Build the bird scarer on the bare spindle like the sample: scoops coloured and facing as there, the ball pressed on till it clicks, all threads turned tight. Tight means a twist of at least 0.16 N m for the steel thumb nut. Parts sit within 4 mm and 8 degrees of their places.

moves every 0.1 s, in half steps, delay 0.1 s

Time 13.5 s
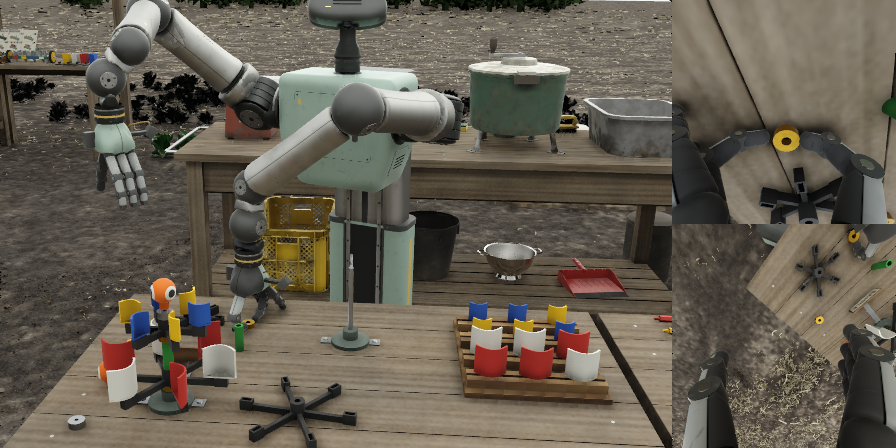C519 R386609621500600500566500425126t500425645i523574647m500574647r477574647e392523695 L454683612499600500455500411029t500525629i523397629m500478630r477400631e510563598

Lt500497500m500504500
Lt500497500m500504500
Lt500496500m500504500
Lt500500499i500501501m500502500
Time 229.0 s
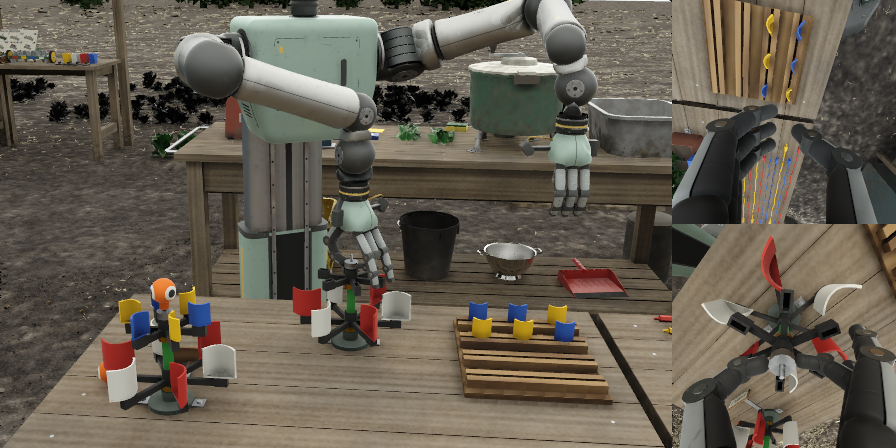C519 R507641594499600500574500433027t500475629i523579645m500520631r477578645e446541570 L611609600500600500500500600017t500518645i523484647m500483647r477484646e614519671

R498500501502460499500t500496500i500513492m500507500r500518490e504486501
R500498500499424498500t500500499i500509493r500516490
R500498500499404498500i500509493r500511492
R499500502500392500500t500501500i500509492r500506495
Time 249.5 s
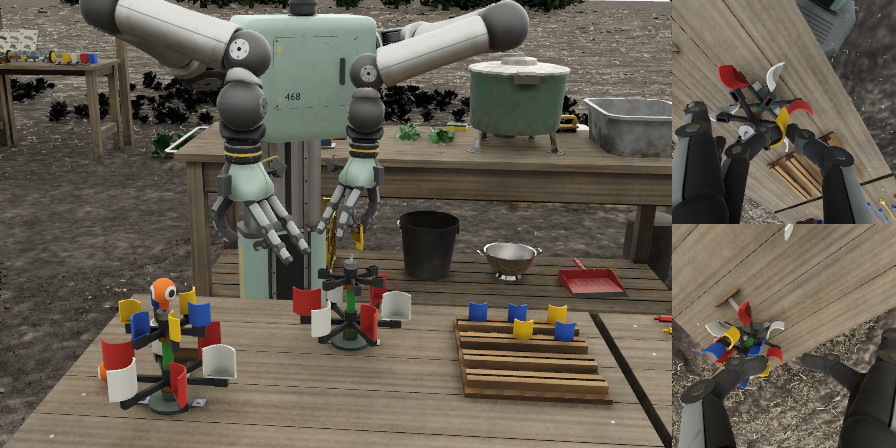C519 R462609538500600500583500445034t500473629i523602629m500525631r477601631e403515577 L511625612497600493568507573000t500510644i523411640m500495646r477422645e579525627

L442496453498448507500e448512474
L464512471499466504500
L486516488499482502500
L498512499
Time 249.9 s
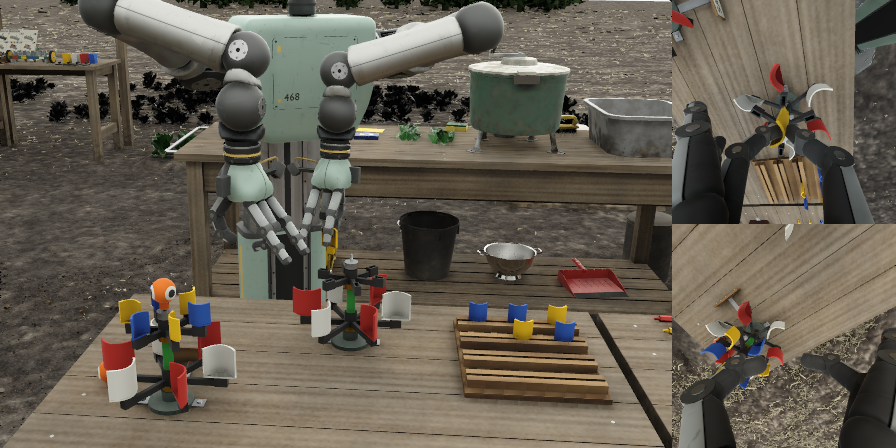C519 R461609538500600500583500445034t500473629i523602629m500525631r477601631e403516577 L497625600497600491533509594000t500510644i523411640m500495646r477422645e566528620

L501510504
L501508504
hold
hold
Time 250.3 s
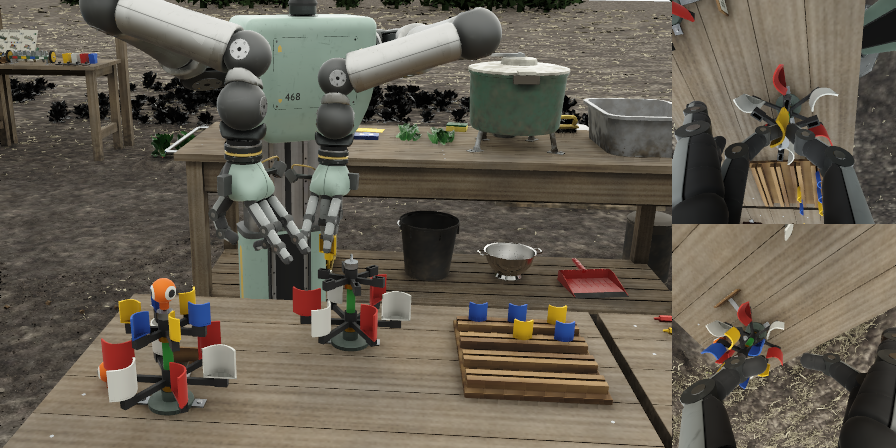C519 R462609538500600500583500445034t500473629i523602629m500525631r477601631e403516577 L497627600497599491533510594000t500510644i523411640m500495646r477422645e566529620

hold
L501500504
hold
hold
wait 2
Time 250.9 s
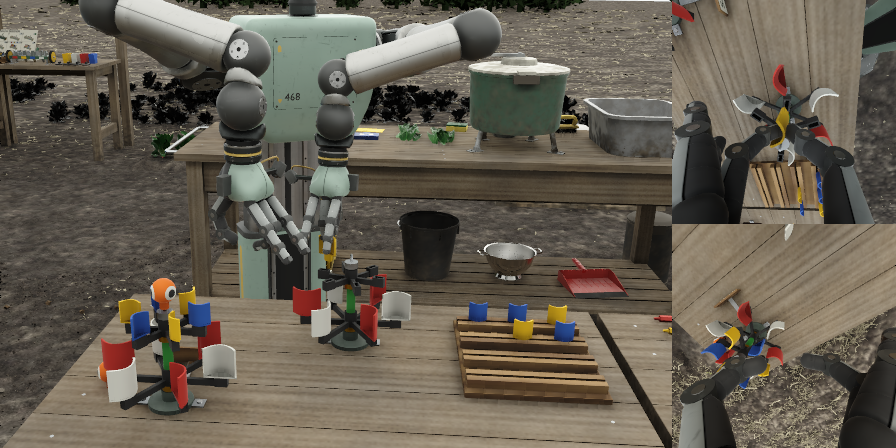C519 R462609538500600500583500445034t500473629i523602629m500525631r477601631e403516577 L497627600497599490533510594000t500510644i523411640m500495646r477422645e566530620

L499500504498496501500
L497504505496492501500
L494508508494488502500
L492510509494484502500
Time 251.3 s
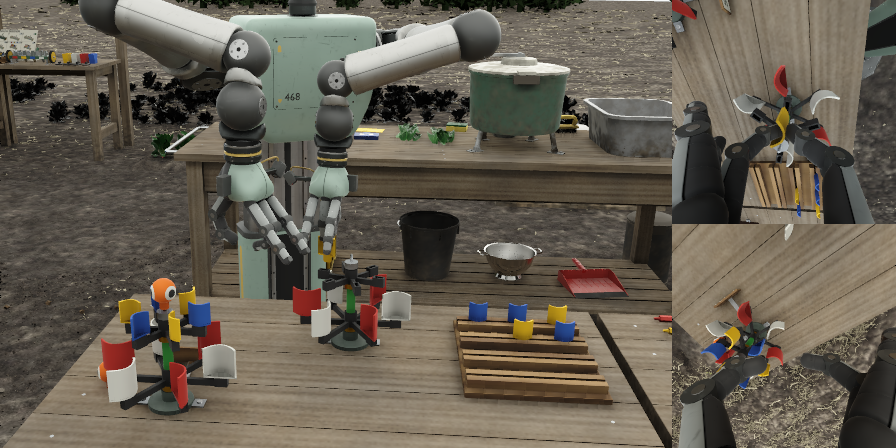C519 R462609538500600500583500445034t500473629i523602629m500525631r477601631e403516577 L496628601497599488527513595000t500510644i523411640m500495646r477422645e565531619

L494508508494486502500
L495506506496490501500
L497508505498494501500
L499510504
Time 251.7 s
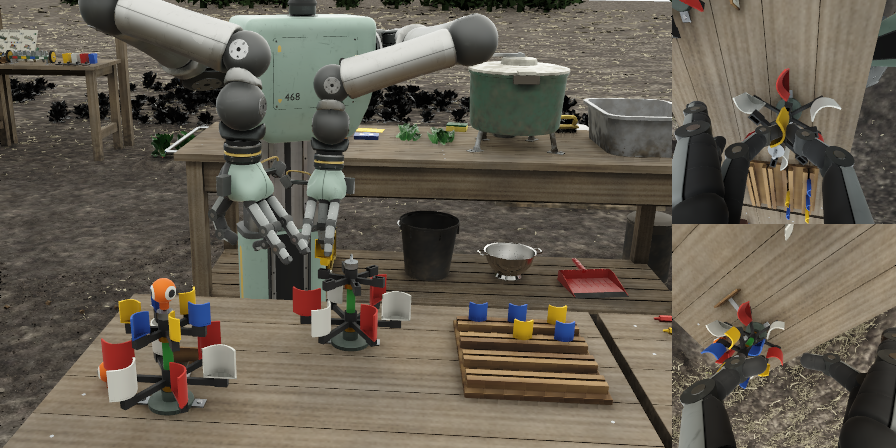C519 R462609538500600500583500445034t500473629i523602629m500525631r477601631e403516577 L495630601497599485520515597000t500510644i523411640m500495646r477422645e564532619

L501512502
L502512501
L501514504
L501514504
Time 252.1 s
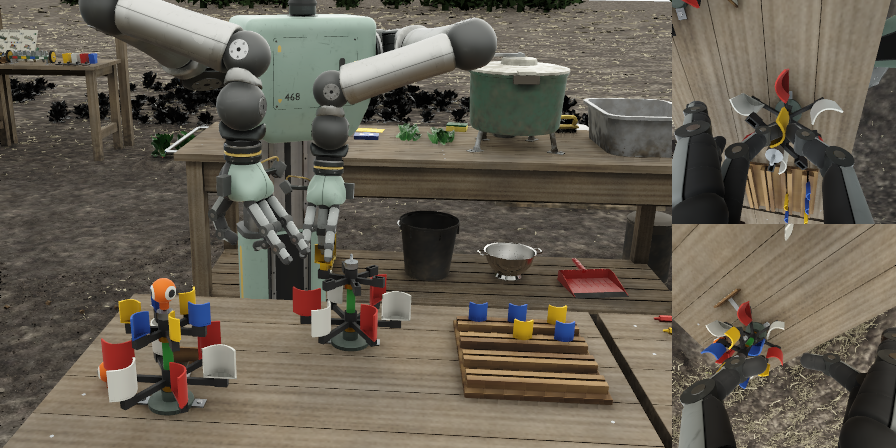C519 R462609538500600500583500445034t500473629i523602629m500525631r477601631e403516577 L495633601497599485520515597000t500510644i523411640m500495646r477422645e564534618

L501512504
L501508502
L501504502
hold
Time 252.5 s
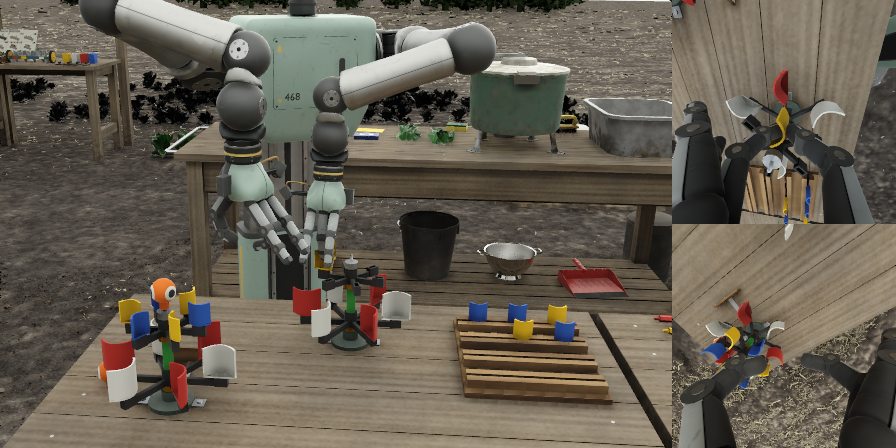C519 R462609538500600500583500445034t500473629i523602629m500525631r477601631e403516577 L495636601497599485519515597000t500510644i523411640m500495646r477422645e563536618

hold
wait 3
L503498503
hold
hold
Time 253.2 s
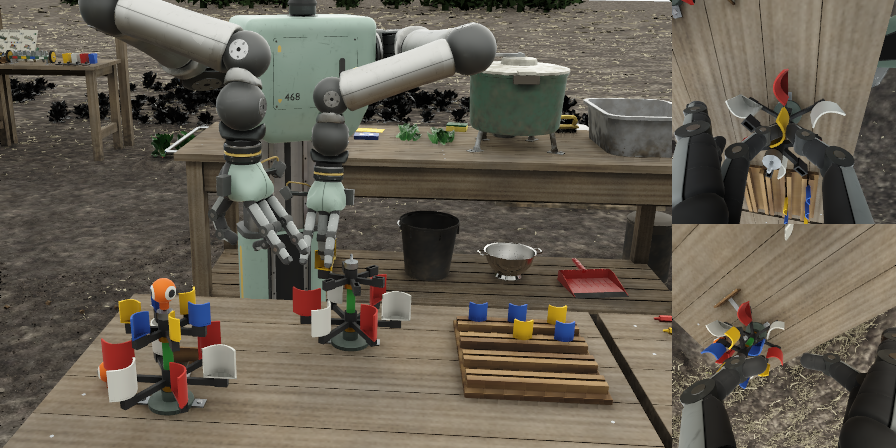C519 R462609538500600500583500445034t500473629i523602629m500525631r477601631e403516577 L495636601497599485520515597000t500510644i523411640m500495646r477422645e563536618

hold
Lt500492497m500512495
Lt500499500m500501500
Lt500501500m500499500
hold
Lt500501499m500500499
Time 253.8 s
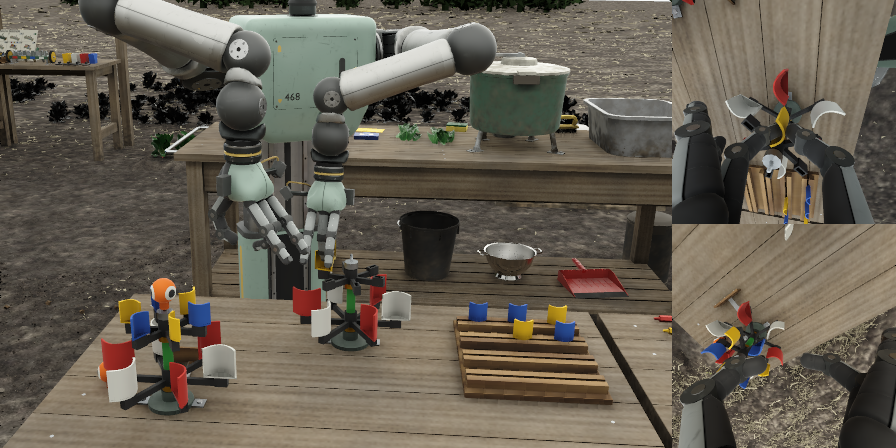C519 R462609538500600500583500445034t500473629i523602629m500525631r477601631e403516577 L495636601497599485520515597001t500511645i523411640m500493647r477422645e563536618

L501500504t500501499i500499499m500499499r500498499
Lt500505500i500498499m500495500r500497499
Lt500509500i500494496m500490499r500487493
L501498504t500508501i500491494m500491500r500483491
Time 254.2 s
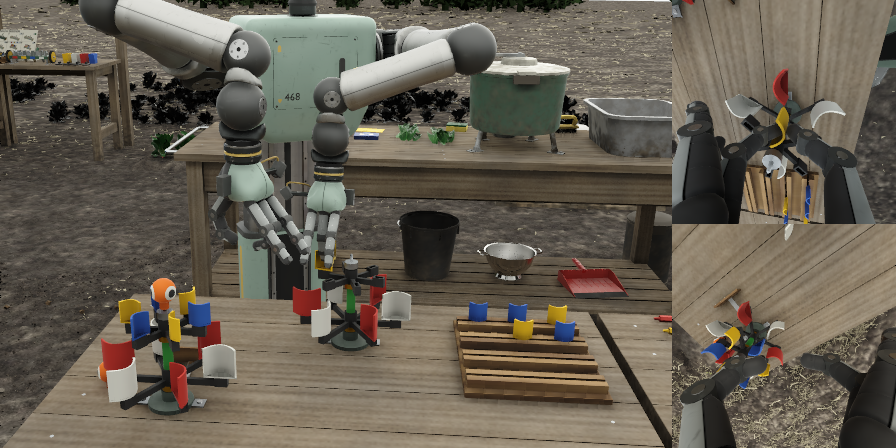C519 R462609538500600500583500445034t500473629i523602629m500525631r477601631e403516577 L495636601497599485520515597004t500513644i523411640m500491646r477421644e563536618

Lt500504500i500495496m500495500r500484490
Lt500500501i500495496m500498501r500488491
Li500493494
L501490502i500493494r500495496
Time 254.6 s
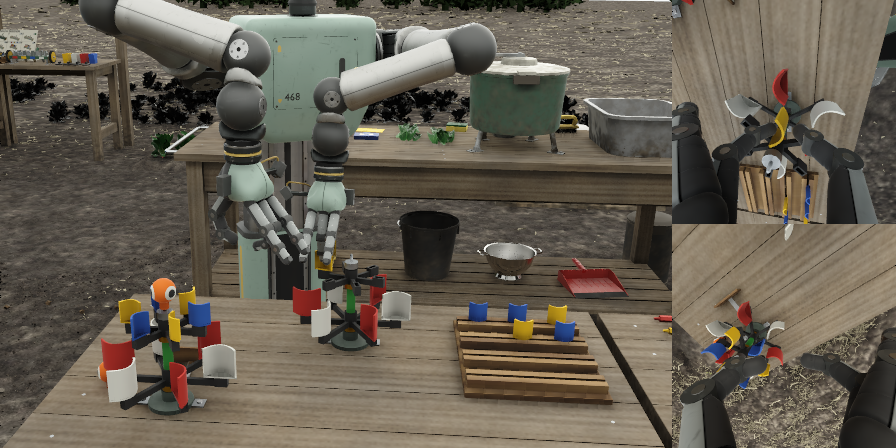C519 R462609538500600500583500445034t500473629i523602629m500525631r477601631e403516577 L495636601497599485520515597018t500519645i523404634m500483646r477404635e564536618

L501474502
L511456507499508498500
L525442513498522499500r500496496e531454520
L547448517498544499500e556452533
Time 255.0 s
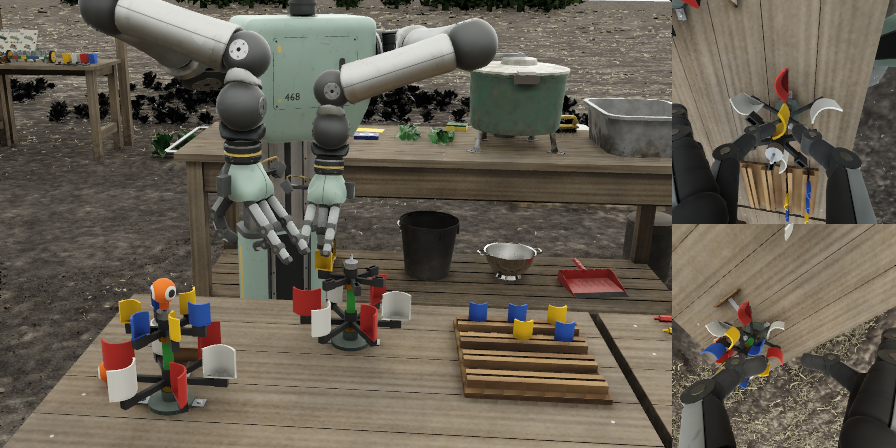C519 R461609538500600500583500445034t500473629i523602629m500525631r477601631e403516577 L496631601497599485522515596017t500518645i523398630m500483647r477400632e565533619

L570472518497566497500e578474543
L583498512498580494500e586494547
L584514499500584492500r500498498e579502545
L582520489501584491500e563504541
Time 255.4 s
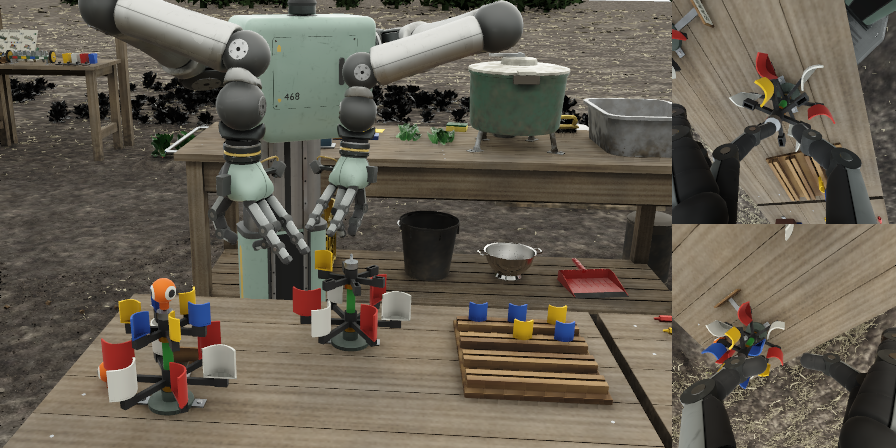C519 R462609538500600500583500445034t500473629i523602629m500525631r477601631e403515577 L509624605493599486561516577017t500518645i523398629m500483647r477402633e580526627

L581524485501584491500e554504538
L581526484500586492500r500498498e547504536
L581526484500588494500e537504531
L583528485500588494500e529502527
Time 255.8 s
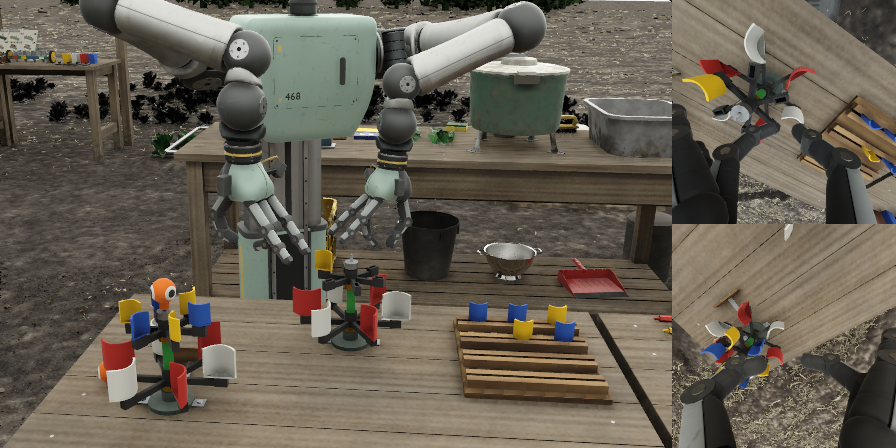C519 R462609538500600500583500445034t500473629i523602629m500525631r477601631e403515577 L526630602491599492596510527017t500518645i523398629m500483647r477403634e592527636

L582528487501586496500e521500521
L579530492501584496500
L580532496501586496500
L578532501501586498500
